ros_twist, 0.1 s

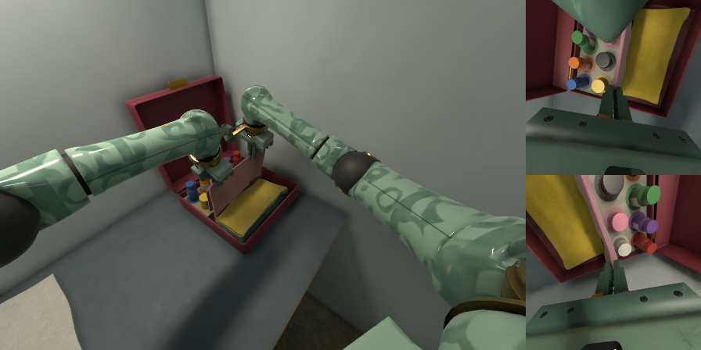R 665 -245 168, 29 -4 -96, 87 44 24, 4. L 586 -99 169, 32 -12 -94, -87 -43 -24, 4. Camera 150 -36 564, 68 -32 -66, -43 -90 0

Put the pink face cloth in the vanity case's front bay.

right_twist: {linear: {x: -0.038, y: -0.020, z: -0.048}, angular: {x: 0.00, y: 0.00, z: 0.00}}
right_gripper: {position: 0.002}
left_twist: {linear: {x: -0.035, y: -0.020, z: -0.049}, angular: {x: 0.00, y: 0.00, z: 0.00}}
left_gripper: {position: 0.003}
